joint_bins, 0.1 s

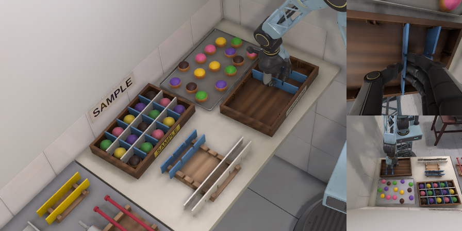R joints 4 19 -18 129 -8 32 83, 506 -206 55, -3 -16 -99, -12 -98 17, 4, tips 0 -15 176, 30 13 178, 0 13 178, -30 13 178. Torso joints 438. Base. Camera 39 1065 1508, 39 -51 -77, -87 -48 -13

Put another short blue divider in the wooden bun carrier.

128 128 128 128 128 128 128 22 128 128 128 128 128 128 128 128 128 128 128 128 128 128 128 128
